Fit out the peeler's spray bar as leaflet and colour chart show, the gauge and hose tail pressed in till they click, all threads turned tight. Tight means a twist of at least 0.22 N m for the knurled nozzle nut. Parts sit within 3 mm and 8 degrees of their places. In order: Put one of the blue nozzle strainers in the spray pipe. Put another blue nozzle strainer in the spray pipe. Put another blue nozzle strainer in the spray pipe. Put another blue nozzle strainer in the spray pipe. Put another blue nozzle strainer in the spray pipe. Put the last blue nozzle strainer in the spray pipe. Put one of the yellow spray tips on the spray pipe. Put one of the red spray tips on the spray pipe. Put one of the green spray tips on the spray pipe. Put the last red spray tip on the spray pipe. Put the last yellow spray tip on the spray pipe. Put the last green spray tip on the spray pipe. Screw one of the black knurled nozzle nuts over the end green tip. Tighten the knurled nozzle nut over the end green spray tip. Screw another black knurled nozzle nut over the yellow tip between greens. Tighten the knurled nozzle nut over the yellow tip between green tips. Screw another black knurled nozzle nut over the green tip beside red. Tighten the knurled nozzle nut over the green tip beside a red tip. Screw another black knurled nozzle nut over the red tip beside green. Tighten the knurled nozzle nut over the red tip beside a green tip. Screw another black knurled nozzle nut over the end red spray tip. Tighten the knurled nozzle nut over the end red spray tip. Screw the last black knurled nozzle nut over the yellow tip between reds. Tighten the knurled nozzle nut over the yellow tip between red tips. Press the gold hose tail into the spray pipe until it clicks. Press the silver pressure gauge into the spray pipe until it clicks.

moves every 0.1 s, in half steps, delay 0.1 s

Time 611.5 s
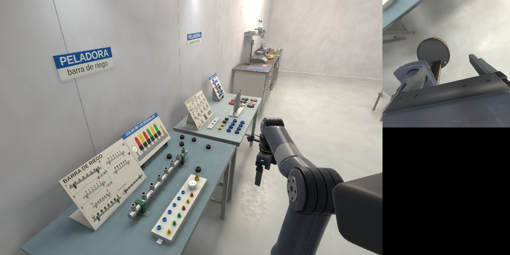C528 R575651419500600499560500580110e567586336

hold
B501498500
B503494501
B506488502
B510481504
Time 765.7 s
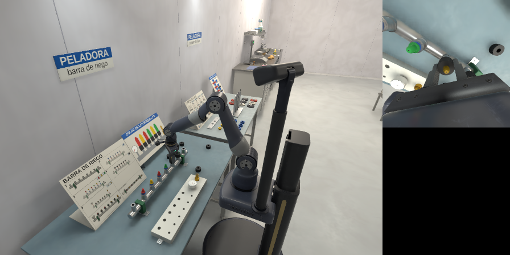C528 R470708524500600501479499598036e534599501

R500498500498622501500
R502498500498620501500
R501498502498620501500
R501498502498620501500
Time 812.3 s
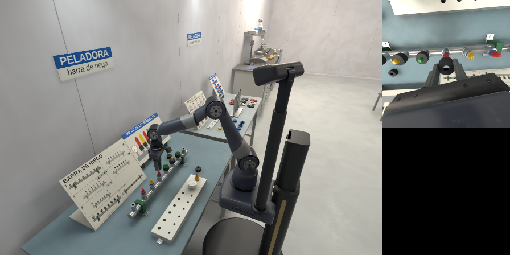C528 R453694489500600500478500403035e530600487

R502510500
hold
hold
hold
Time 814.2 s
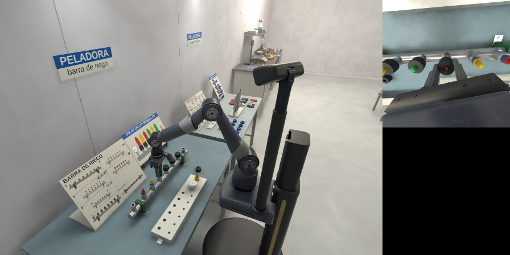C528 R453705490500600500477500403035e525603488

hold
hold
hold
R502498500500548500500
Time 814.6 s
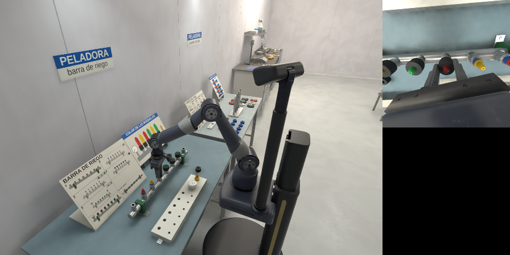C528 R453707490500600500477500403035e525603488

R502498500500598500500
R502498500498618500500
R502498500498618500500
R501498502498616500500
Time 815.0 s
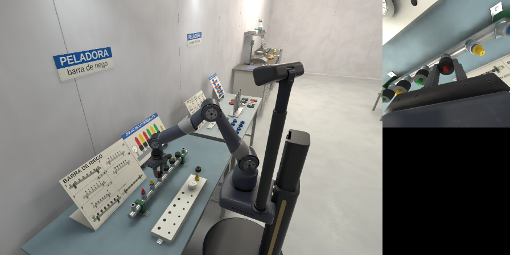C528 R453707490500600500428500431035e525603487

R501498502498618500500
R501498502498618500500
R501498502498618500500
R501498502498618500500
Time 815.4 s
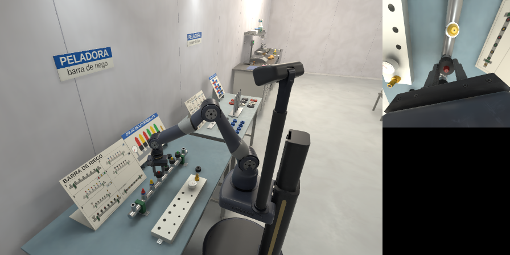C528 R453707490500600500401500511035e525603488

R501498502498620500500
R503498503498620500500
R503498503498620500500
R503498503498620500500
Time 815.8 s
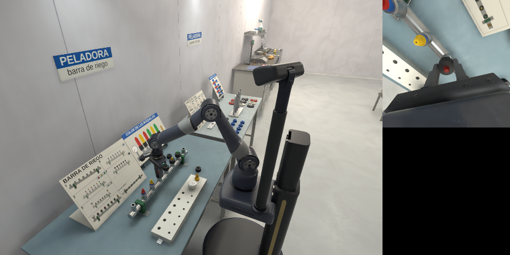C528 R453707490500600501445500583035e525603487

R503498503498618500500
R503498503498620501500
R504498501498620501500
R504498501498620501500
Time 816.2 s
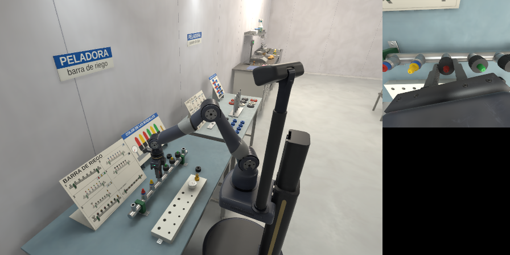C528 R453707490500600501541499591035e524603487

R504498501498618501500
R504498501498618501500
R504498501498618501500
R504498501498616501500
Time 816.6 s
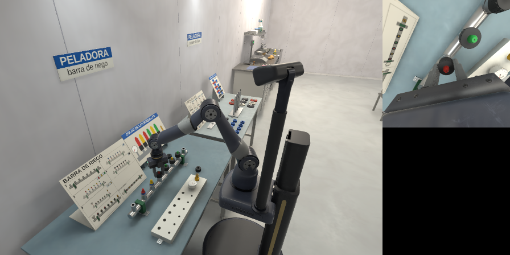C528 R453707490501600501593499536035e524603487

R504498501498616501500
R504498501500618502500
R504498501500620502500
R502498500500618502500
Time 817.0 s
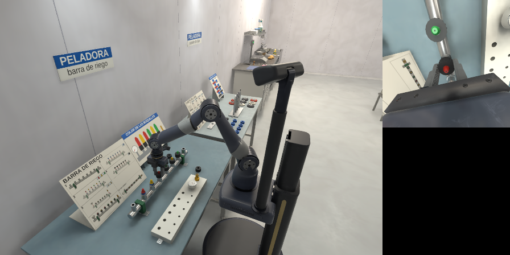C528 R453707490501600500588499452035e524603488

R502498500500612502500
R502498500500584502500
R502498500500554500510
R502498500500524500509
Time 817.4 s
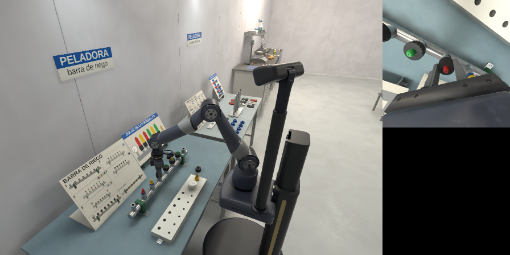C528 R453707490500600500528500404035e524603488

hold
hold
hold
hold
hold
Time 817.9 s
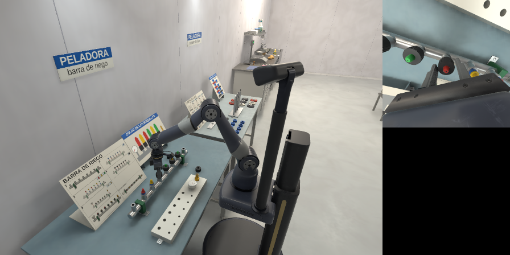C528 R453707490500600500517500402044e524603488

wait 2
R501498502500450500500
R501498502500400500500
R502498500500382502500
R502498500500382502500
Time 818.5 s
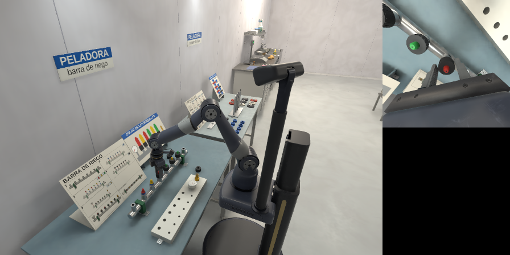C528 R453707490500600500560500420044e524603488

R504498501502380500500
R502500500502380500500
R502500500500380500500
R501498502500380500500
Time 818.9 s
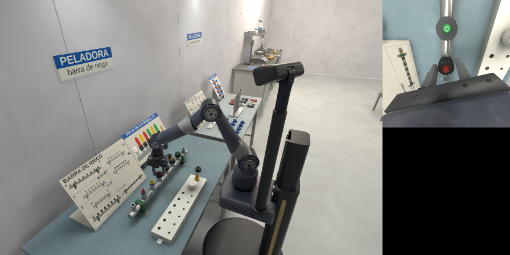C528 R453707490500600500600500508044e524603488

R501498502500378500500
R502498500502380500500
R502498500502380500500
R502498500500380500500
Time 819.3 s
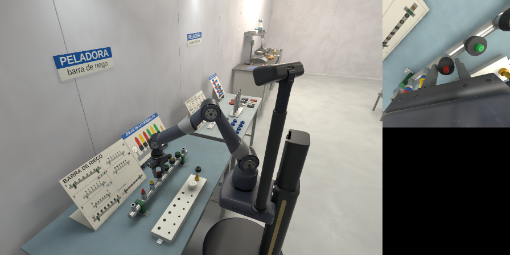C528 R453707490500600501555499583044e524603488

R502498500500382500500
R504500501500378500500
R504498501500380500500
R502498500500380500500
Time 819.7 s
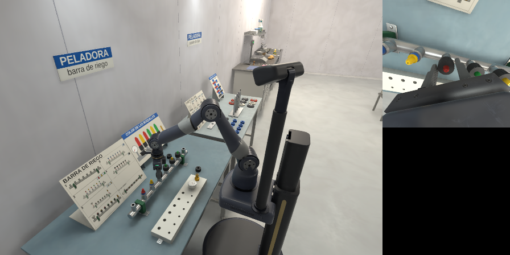C528 R453707490500600500481500598044e524603488

R502498500501380502500
R502500500501380502500
R502498500502378500500
R502498500500384500500
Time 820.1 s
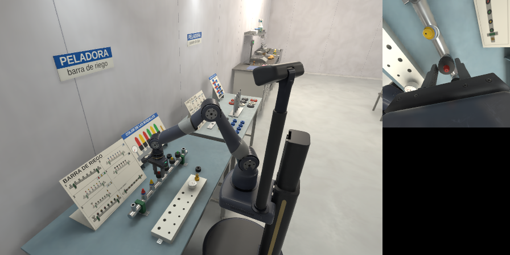C528 R453707490500600500411500546044e525603488

R502498500500414500500
R501498502500448500484
R501498502500476500500
hold
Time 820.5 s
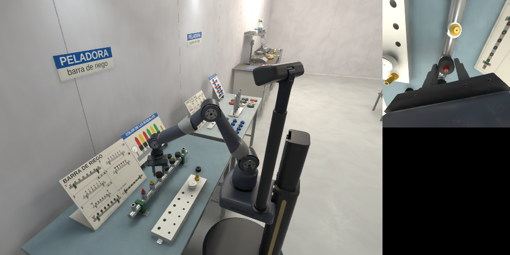C528 R453707490500600500400500492037e524603488

hold
R502500500500508500500
R502500500500550500500
R502500500500594500490
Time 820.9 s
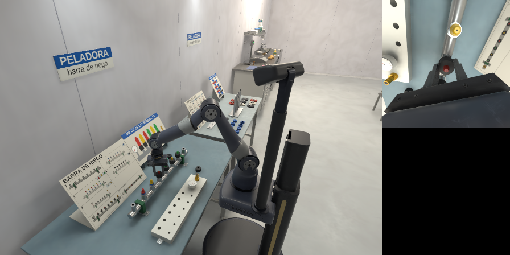C528 R453707490500600500400500499036e524603488

R502500500500614500500
R502500500500620500500
R502500500498618500500
R502500500498618500500
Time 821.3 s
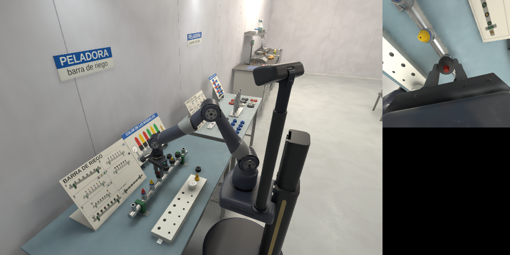C528 R453707490500600500433500574036e524603488

R502500500498620500500
R502500500498620500500
R502500500498618500500
R501500502498620501500
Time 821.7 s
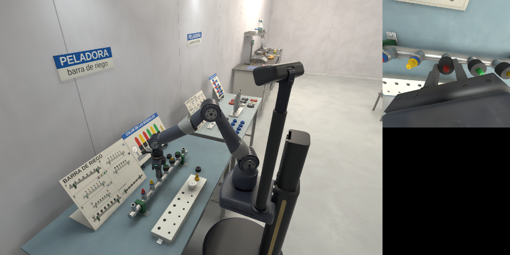C528 R453707490500600501527499596036e524603487

R501500502498620501500
R501500502498622501500
R501500502498622501500
R501500502498620501500
